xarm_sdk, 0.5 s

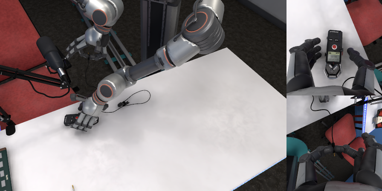R 465 -108 185, 28 -42 -86, 48 -72 51, 1, tips 0 -11 128, 23 77 145, 0 7 130, -23 78 145. L 652 -67 34, 29 -58 -76, -89 -46 1, 72, tips 0 46 145, 23 -44 147, 0 -44 147, -23 -44 147. Base. Camera 969 348 757, -57 -24 -79, -38 92 0
right.set_servo_cartesian([464.8, -107.8, 185.3, 149.5, 0.0, 33.8])
right.set_gripper_position(4)
right.move_thumb(0.0, -11.3, 128.2)
right.move_index(23.0, 77.1, 144.7)
right.move_middle(0.0, 7.0, 130.3)
right.move_ring(-23.0, 77.7, 145.4)
left.set_servo_cartesian([651.8, -66.7, 33.9, 179.4, -40.4, -62.1])
left.set_gripper_position(485)
left.move_thumb(0.0, 45.5, 145.1)
left.move_index(23.0, -44.1, 146.9)
left.move_middle(0.0, -44.1, 146.9)
left.move_ring(-23.0, -44.1, 146.9)
base.move(0.0, 0.0, 0.0)

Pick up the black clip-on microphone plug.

right.set_servo_cartesian([464.8, -108.1, 185.2, 149.5, 0.0, 33.8])
right.set_gripper_position(0)
right.move_thumb(0.0, -3.9, 123.9)
right.move_index(23.0, 77.2, 144.6)
right.move_middle(0.0, -8.0, 120.2)
right.move_ring(-23.0, 77.6, 145.5)
left.set_servo_cartesian([665.0, -91.1, 29.9, 179.8, -40.3, -62.1])
left.set_gripper_position(488)
left.move_thumb(0.0, 45.7, 145.0)
left.move_index(23.0, -44.4, 146.9)
left.move_middle(0.0, -44.4, 146.9)
left.move_ring(-23.0, -44.4, 146.9)
base.move(0.1, 0.0, 0.0)
